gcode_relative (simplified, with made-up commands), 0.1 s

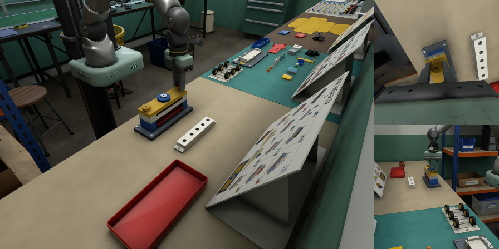R 566 -23 115, 0 -1 -100, 96 -27 0, 27. Camera 1042 -588 516, -48 62 -63, 79 61 0

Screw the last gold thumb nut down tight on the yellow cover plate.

G91 G1 X0.0 Y0.0 Z0.0 A0.0 B0.0 C-5.7 S16.9
